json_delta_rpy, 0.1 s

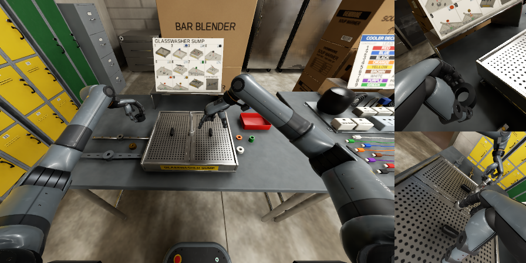R 588 -70 139, -1 0 -100, 7 100 0, 71, tips 17 -13 122, 29 105 123, 6 43 75, -13 40 66. L 701 321 102, -7 -32 -94, -97 23 -1, 48, tips 17 -15 123, 26 -79 125, 6 -79 125, -13 -42 56. Base. Head 0 45. Camera 132 1 554, 71 0 -71, 0 -100 0

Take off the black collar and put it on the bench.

{"right": {"position": {"x": 0.5, "y": 1.0, "z": -0.4}}, "left": {"position": {"x": 2.9, "y": 9.6, "z": -9.5}, "grip": 0.35}}
